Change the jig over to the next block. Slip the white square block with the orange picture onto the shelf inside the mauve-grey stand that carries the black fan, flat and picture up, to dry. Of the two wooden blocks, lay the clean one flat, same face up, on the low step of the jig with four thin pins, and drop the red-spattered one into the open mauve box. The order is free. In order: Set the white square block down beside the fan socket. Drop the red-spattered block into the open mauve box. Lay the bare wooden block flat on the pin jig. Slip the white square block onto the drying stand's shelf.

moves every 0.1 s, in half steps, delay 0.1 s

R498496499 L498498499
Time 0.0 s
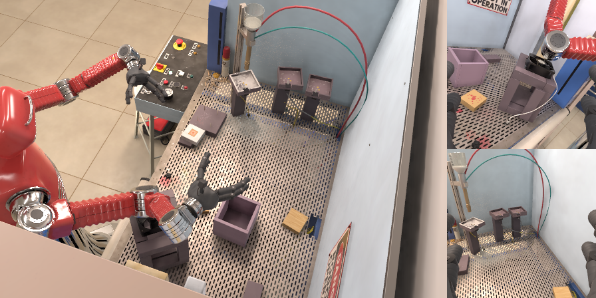C555 R519782423559507581581498441126t518426647i518574647m482574647r482426647e453836424 L444829535541507409416464459126t518574647i518426647m482426647r482574647e349859564

R494482513496500500500t500504500i500496500m500496500r500504500e503502493 L507510503506496501500t500496500i500504500m500504500r500496500
R487460534487502499500t500507500i500493500m500493500r500507500e510500478 L523532512517488501500t500493500i500508500m500508500r500492500
R481440553479502497500t500510500i500491500m500491500r500509500e519494462 L537552520525482502500t500490500i500510500m500510500r500490500
R478428565476502496500t500506500i500498500m500498500r500501500e526480450 L544564524530480502500t500490500i500510500m500510500r500490500
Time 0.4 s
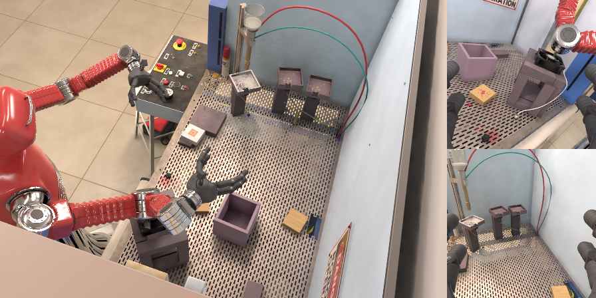C555 R518777428559512580580494441120t518432647i518568647m482568647r482432647e454835422 L447834537546514412419466453120t518568647i518432647m482432647r482568647e349858564

R476426575471500496500t500508502i500486503m500486503r500514503e531464444 L549570523533478504500t500492500i500509500m500509500r500491500
R475432583469498497500t500496500i500499500m500499500r500501500e531450444 L551570524534478506500t500494500i500504500m500504500r500496500
R473446586468498499500t500498499i500498499m500498499r500502499e528440451 L550570526533478510500t500499500i500501500m500501500r500499500
R473454593467496501500t500501499i500502498m500502498r500498498e524426460 L552572525535478511500t500496501i500515501m500515501r500485501
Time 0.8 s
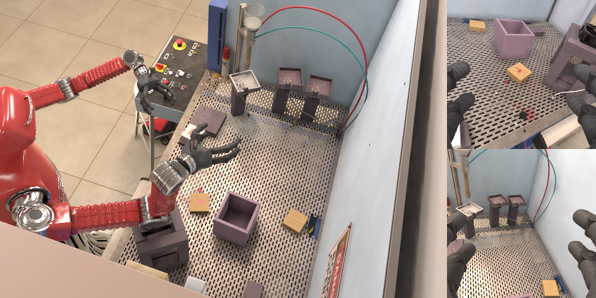C555 R513763447560530574580478444110t518435647i518561648m482561648r482439648e462825409 L459852544558538428430478432100t518558647i518441647m482441647r482559647e351856565

R472464595466494503500i500497500m500497500r500503500e519416467 L552574525534478513500t500503500i500501500m500501500r500499500
R471470596463494504500t500518501i500475501m500475501r500525501e512408477 L554574526533480514500t500500499i500499499m500499499r500501499
R471476596465494504500t500501500i500500499m500500499r500500499e505402489 L554574526532480516500t500499499
R471476596465492504500 L555576524531480518500
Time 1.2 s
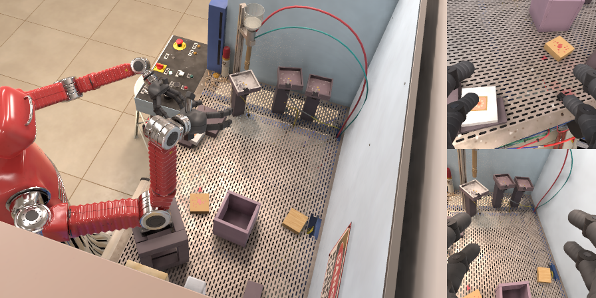C555 R508758464558547567582468452086t518447648i518549648m482549648r482451648e464811405 L470867549562556445440487421097t518558647i518445647m482445647r482555647e355855565

R471476596466490507500e485386520 L557576525531482520500t500499500i500499500m500499500r500501500
R469474600466488509500t500497499i500506499m500506499e471386536 L558578527529482524500
R473474591468490508500r500498500 L551568524525484522500
R472478588471488507500 L537550514519488517500
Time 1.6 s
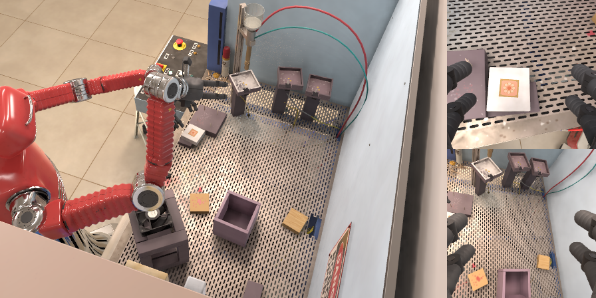C555 R502754486549568554587462468105t518439647i518560646m482560646r482440646e459783413 L483886556556576468453497412097t518556647i518443647m482443647r482557647e369850559

R473478582473490506500 L526534511512490512500
R477480567480492506500 L512516507507494505500
R481484548485494504500 L502502501504498502500
R489490526492496503500
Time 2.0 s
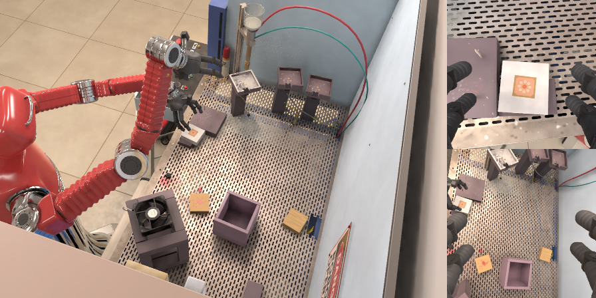C555 R498752499543578546590462479106t518439646i518561646m482561646r482439647e449770425 L486891558553581474457500410097t518556647i518443647m482443647r482557647e374848556

hold
hold
R499496497501500498500
hold
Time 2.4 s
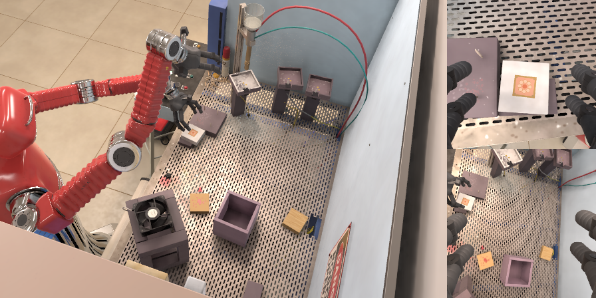C555 R498751501542579545591463481106t518439646i518561646m482561646r482439647e444765429 L486891558553581475457500410097t518556647i518443647m482443647r482557647e374848557

hold
hold
hold
R497494497 L499494497
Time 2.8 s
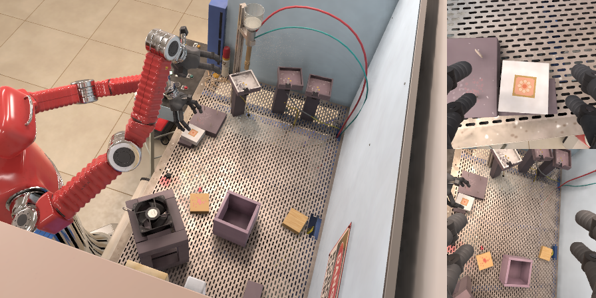C555 R497751501542579544591462481106t518439646i518561646m482561646r482439647e444766428 L486891558553581475457500410097t518556647i518443647m482443647r482557647e374848557

hold
hold
hold
hold
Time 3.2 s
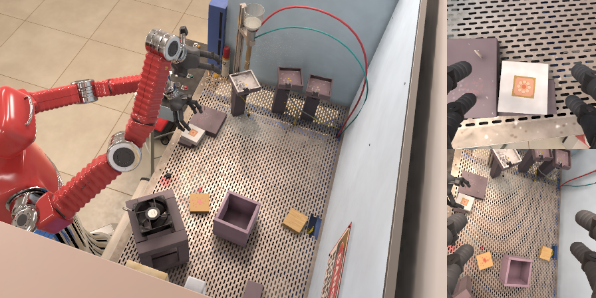C555 R497751501542579545591462481106t518439646i518561646m482561646r482439647e444765428 L486891557553581475457500410097t518556647i518443647m482443647r482557647e374848557

hold
R496496498e503492488
Re503486479
Re501482477
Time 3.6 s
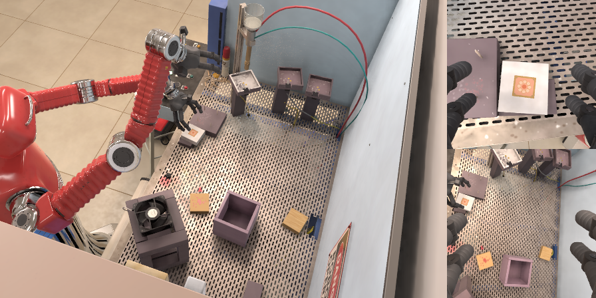C555 R497750501543579544590462481106t518439646i518561646m482561646r482439647e444764426 L486891558553581475457500410097t518556647i518443647m482443647r482557647e374848557

Re501484478
Re499482478
Re498482480
Re495482481
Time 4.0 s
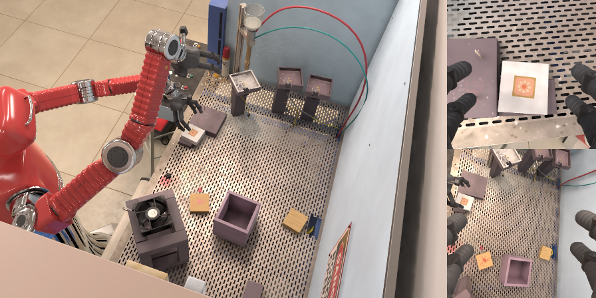C555 R497751501543579544590462481106t518439646i518561646m482561646r482439647e444760422 L486891558553581475457500410097t518556647i518443647m482443647r482557647e374848557

Re495480482
Re493480482
Re492480483
Re491480485
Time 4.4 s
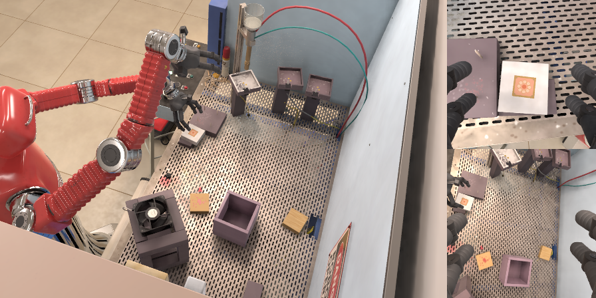C555 R497751501543579544590462481106t518439646i518561646m482561646r482439647e442756419 L486891558553581475457500410097t518556647i518443647m482443647r482557647e374848557

Re489480486
Re488480488
Re487480490
Re485478489
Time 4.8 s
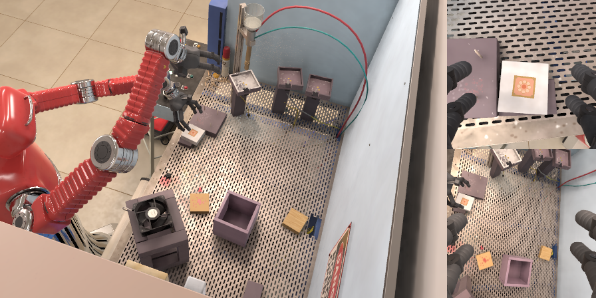C555 R497751501543579544590462481106t518439646i518561646m482561646r482439647e440752417 L486891558553581475457500410097t518556647i518443647m482443647r482557647e374848557

Re484478491
Re484480493
Re483482495
Re482482496
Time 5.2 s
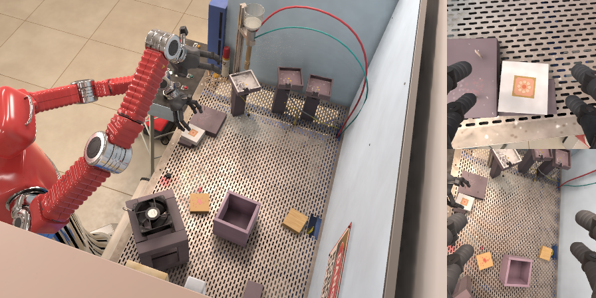C555 R497751501543579544590462481106t518439646i518561646m482561646r482439647e437748415 L486891558553581475457500410097t518556647i518443647m482443647r482557647e374848557

Re481482498
Re480482500
hold
hold
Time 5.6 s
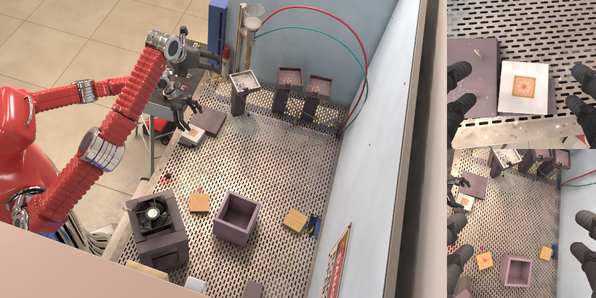C555 R497751501543579544590462481106t518439646i518561646m482561646r482439647e433744415 L486891558553581475457500410097t518556647i518443647m482443647r482557647e374848557

hold
hold
R499528488501498503500t500503500i500497500m500497500r500502500e510494463
R498562480502496505500t500507501i500491501m500491501r500508501e522496431
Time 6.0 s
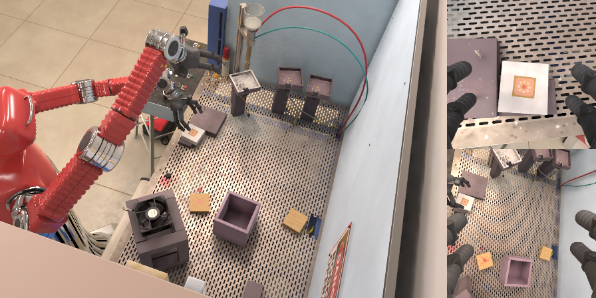C555 R497751501542579545591462481106t518439646i518561646m482561646r482439647e433744415 L486891558553581475457500410097t518556647i518443647m482443647r482557647e374848557

R501588468503494508500t500502500i500498500m500498500r500501500e533504414
R501596468504494511500r500500499e537516420
R500600470503494512500r500498500e536522428
R498604469501494512500e534528436
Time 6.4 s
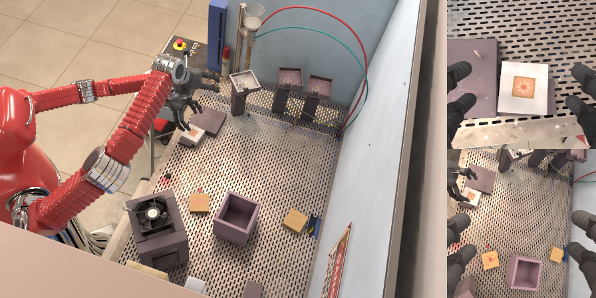C555 R497770496536580548593468484099t518442647i518557647m482557647r482442646e438744399 L486891557553581475457500410097t518556647i518443647m482443647r482557647e374848557

R499602467500494509500e532532442
R501602468500494509500e531536448
R500602470501492512500e531538455
R500602470501492512500e528538460
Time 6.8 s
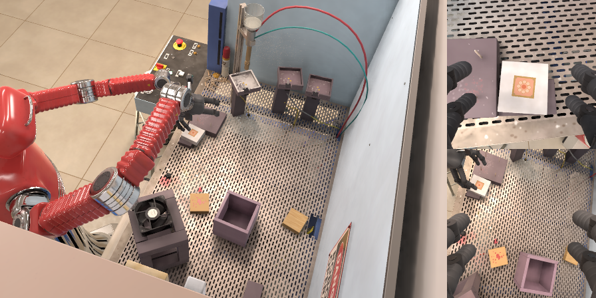C555 R498795489527582550596476488100t518442646i518558646m482558646r482441647e447753385 L486891558553581475457500410097t518556647i518443647m482443647r482557647e374848557

R498602469500494511500
R498602469500494509500
R498602469500494509500
R501602468498494510500e524546475
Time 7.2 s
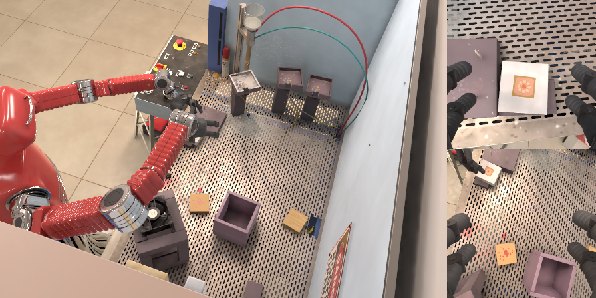C555 R498817482519584551598483492100t518442646i518558646m482558646r482441647e453762377 L486891558553581475457500410097t518556647i518443647m482443647r482557647e374848557

R501602468498494510500e521544481
R500602470499496508500e521546483
R498602469499496508500e521548483 L498496499
R498602469498494510500e525564483
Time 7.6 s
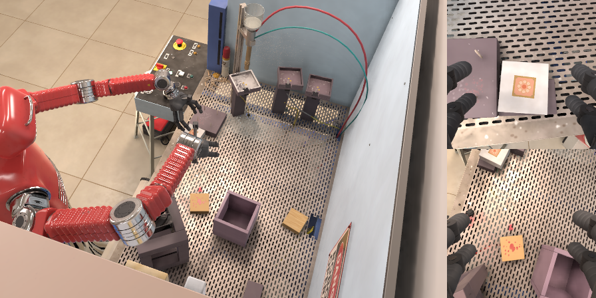C555 R498836477512585551599488496100t518442646i518558646m482558646r482441647e456769374 L486891558553581475457500410097t518556647i518443647m482443647r482557647e374848557

R500600470496494509500e525572483
R500604470497494507500e522570485
R500602470497496507500e516560489
R498604469497496507500e513556495
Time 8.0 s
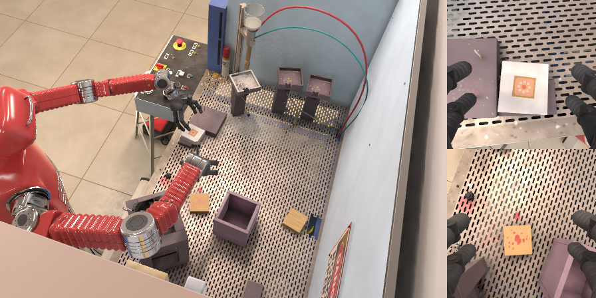C555 R498861470504587549600495500100t518442646i518558646m482558646r482441647e461785370 L486891558553581475457500410097t518556647i518443647m482443647r482557647e374848557

R499600471497496507500e513556501
R500602476498496505500e512558503
R499604482498498504500e511558509
R500602489499498502500e512558518
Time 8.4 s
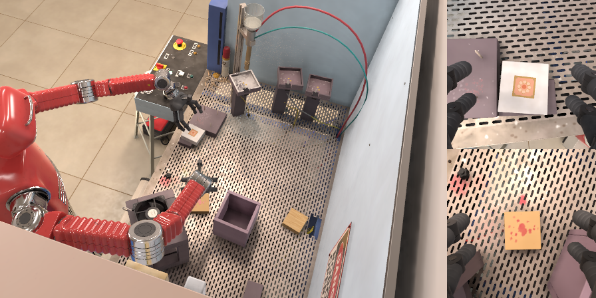C555 R498881465499588547600500503100t518442646i518558646m482558646r482441647e463794370 L486890558553581475457500410097t518556647i518443647m482443647r482557647e374848557

R497586497e507548518
R498560499e504532515
R498530499e502516510
Re501508503
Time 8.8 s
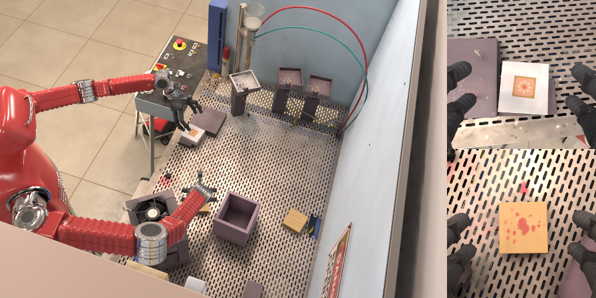C555 R498898465498588547600500504100t518442646i518558646m482558646r482441647e465805374 L486890558553581475457500410097t518556647i518443647m482443647r482557647e374848557

R498498499
hold
hold
hold
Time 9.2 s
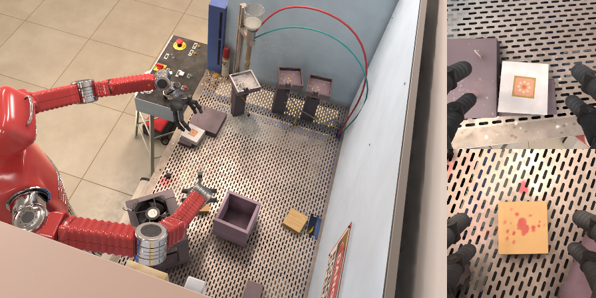C555 R498898465498588547600500504100t518442646i518558646m482558646r482441647e465805374 L486891557553581475457500410097t518556647i518443647m482443647r482557647e374848557

R498526514 L508526491500504500500
R499554532 L519558482500506500500
R500570535 L522572479500506500500
R501562527t500503500i500498500m500498500 L517566486500504500500t500498500i500502500m500502500r500498500
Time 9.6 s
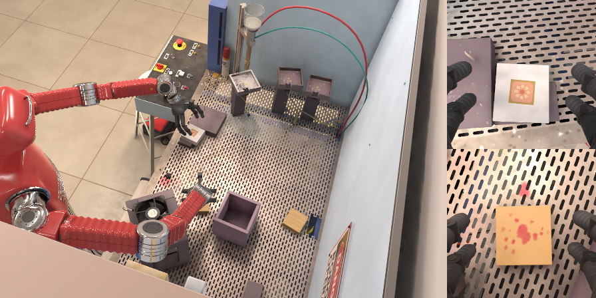C555 R498905469498588547600500504100t518442646i518558646m482558646r482441647e465809378 L489898555552581473454500411097t518556647i518443647m482443647r482557647e377849554

R497550512t500505500i500496500m500496500r500504500e499530528 L506550492t500497500i500504500m500504500r500496500
R497532501i500496500m500496500e500522515 L500532496t500490501i500515501m500515501r500485501
R498516499r500504499 L498516499t500500501i500501500m500501500r500499500
R499506497i500494501m500494501r500504501 L498506499t500493500i500511500m500511500r500489500
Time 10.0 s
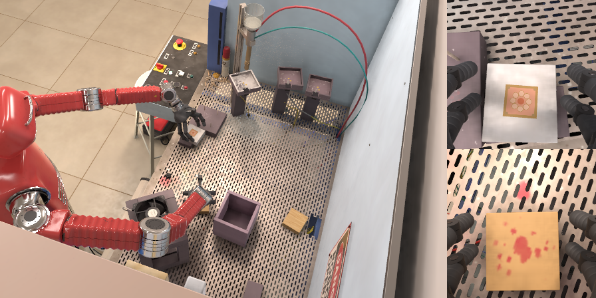C555 R498915471498588547600500504092t518446646i518555646m482554646r482445647e465817384 L490909554552581472453500412082t518550647i518452647m482452647r482548647e381850548

Rt500508501i500484501m500484501r500513501 Lt500503499i500495499m500494499r500505499
Rt500500501i500499500m500499500r500502500 Li500500499m500500499r500500499
Rt500502500i500500499m500500499r500502499 Lt500501500i500501500m500499500r500501500
Rt500503499i500500499r500498499 Lt500495500i500505500m500501500
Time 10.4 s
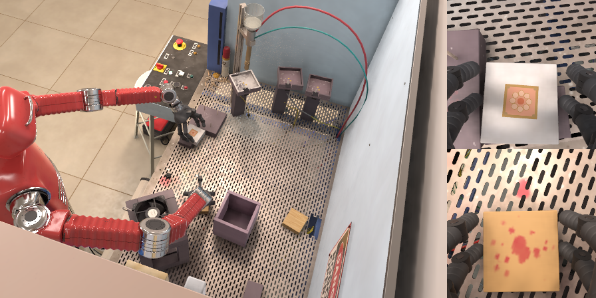C555 R498915471498588547600500504081t518449647i518547647m482548647r482451647e465818384 L490909554552581472453500412085t518552647i518451646m482450646r482549646e381851548

Rt500503500i500495500 Lt500493500i500505500
Rt500504500 Lt500494500
Rt500504500r500499500 Lt500497500
hold
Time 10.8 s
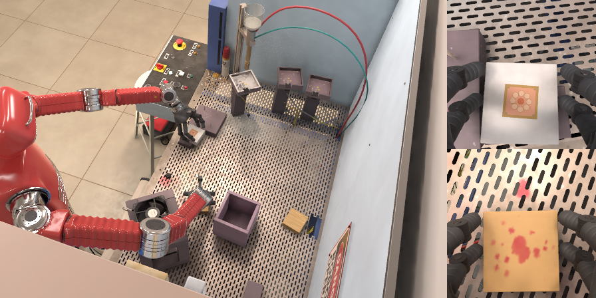C555 R498915471498588547600500504074t518454647i518544647m482548646r482450647e465818384 L490909554552581472453500412073t518545647i518456646m482451647r482549647e381851548

Lt500503500i500501500m500501500r500499500
Rt500505500i500488499m500487500r500513500 Lt500495500i500512500m500513500r500488500
Rt500501500i500500499m500498500r500501500 Lt500500499i500501500m500501500r500499500
Ri500499500m500498500r500501500 Lt500498500i500504500m500504500r500496500
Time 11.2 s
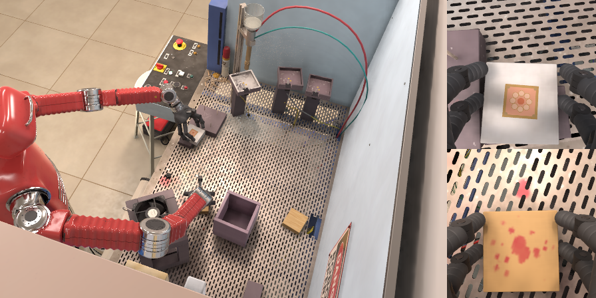C555 R498915471498588547600500504064t518458647i518538646m482545646r482452647e465817384 L490909554552581472453500412065t518543647i518462647m482453647r482546647e381851548

Rt500498500i500506500m500497500r500506500 Li500494500
Rr500508500 Lm500505500
R498496499m500496500r500508500 L498496499i500496500m500506500r500495500
R498494499m500495501r500508500 L498492499m500507500r500494500
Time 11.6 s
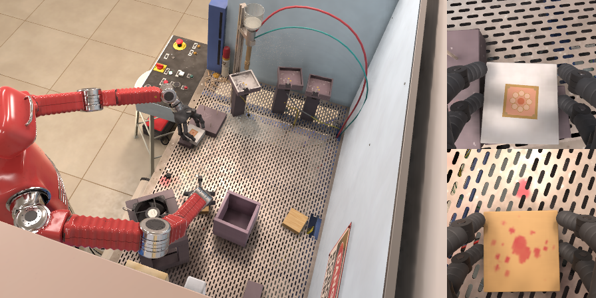C555 R498915471498588547600500504070t518457647i518543646m482546646r482453647e465817384 L490909554552581472453500412069t518543647i518457647m482453647r482547647e381851548

R498484499r500509500 L498484499m500507500r500493499
R498470499m500493500 L498472499m500508500r500492499
R498446499m500492500r500509499 L498450495500502500500
R498424499m500491500r500509499 L496436483500506500500m500509500r500492500
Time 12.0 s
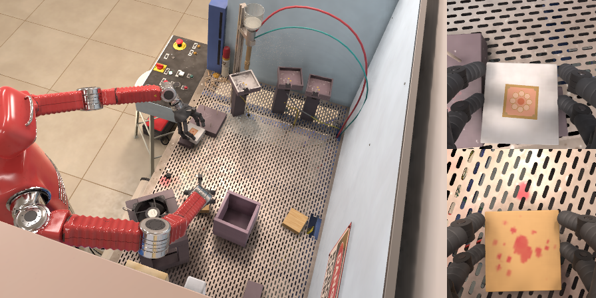C555 R498912471498588547600500504070t518457647i518543646m482547647r482454647e466816383 L490906554552581472453500412070t518543647i518457647m482453647r482546646e381850549

R503402499500502500500m500490499r500510499e499434482 L496450450501516498500m500510500r500491500
R504390495 L493476416500526500500r500490500e501510487
R508388492500502500500m500489499r500510499 L492498398500532500500m500511499
R514392489502504501500m500488499r500511499 L493506396500532500500m500511499r500489500
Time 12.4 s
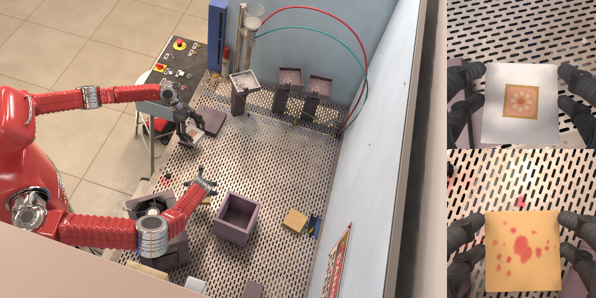C555 R499892471499588547600500503070t518457647i518543646m482547647r482454646e465803379 L490898542548581466442500419070t518543647i518457647m482454647r482546646e380849550

R536400478504512500500 L495508397500532500500m500512499r500488500
R555418463504518500500m500487500r500512500e491468470 L493508396500532500500
R572448451504522500500e491486470 L492508398500532500500m500512499r500487499
R583468445506526501500m500486499r500513499e494502473 L494508399498532499500m500513499r500486499
